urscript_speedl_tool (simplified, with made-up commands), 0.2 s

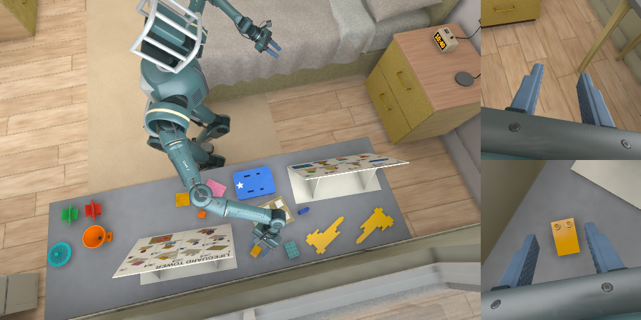R 52 1195 56, -34 81 -48, -82 0 58, 53. L 170 1078 1007, 78 57 -26, -31 -1 -95, 39. Base. Camera 1256, -2 93 36, 100 2 0

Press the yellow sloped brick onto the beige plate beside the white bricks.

right: speedl(in_tool([-0.001, -0.001, 0.023, 0.00, 0.00, 0.00]), a=5)
right: rq_move(131)
left: speedl(in_tool([0.000, 0.000, 0.000, 0.00, 0.00, 0.00]), a=5)
left: rq_move(164)
set_base([0.000, 0.000, 0.00])
